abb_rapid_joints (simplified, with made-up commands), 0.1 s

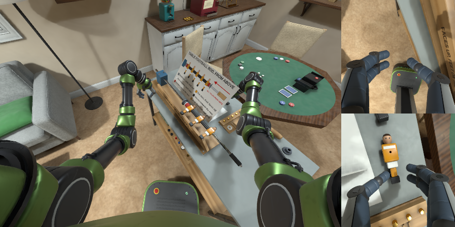R joints 20 50 44 30 -100 39, 767 -398 843, 42 -7 -90, 40 -88 26, 32, tips 0 -25 145, 12 24 147, -12 25 147. L joints 4 35 88 40 -111 107, 666 202 933, 11 6 -99, 8 -100 -5, 34, tips 0 26 145, 12 -25 146, -12 -25 146. Torso joints 548. Base. Camera 107 4 1543, 57 4 -82, 6 -100 0
T_ROB_R: MoveAbsJ [19.8,50.4,43.6,30.5,-99.8,39.4], v10, fine, tool0;
T_ROB_R: g_MoveTo 32.5;
T_ROB_R: Set_thumb [0.0,-25.2,145.0];
T_ROB_R: Set_index [11.5,24.1,146.8];
T_ROB_R: Set_middle [-11.5,24.5,146.5];
T_ROB_L: MoveAbsJ [4.0,35.0,88.2,39.9,-110.7,106.5], v10, fine, tool0;
T_ROB_L: g_MoveTo 34.0;
T_ROB_L: Set_thumb [0.0,26.3,144.9];
T_ROB_L: Set_index [11.5,-25.1,146.5];
T_ROB_L: Set_middle [-11.5,-24.5,146.3];
Set_torso [548.0];
Set_base [0.0,0.0,0.0];

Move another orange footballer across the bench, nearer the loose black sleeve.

T_ROB_R: MoveAbsJ [19.8,51.0,37.9,30.1,-95.4,36.8], v300, fine, tool0;
T_ROB_R: g_MoveTo 32.7;
T_ROB_R: Set_thumb [0.0,-24.8,145.0];
T_ROB_R: Set_index [11.5,24.9,146.8];
T_ROB_R: Set_middle [-11.5,24.6,146.5];
T_ROB_L: Set_thumb [0.0,26.3,144.8];
T_ROB_L: Set_index [11.5,-25.2,146.4];
T_ROB_L: Set_middle [-11.5,-24.2,146.2];
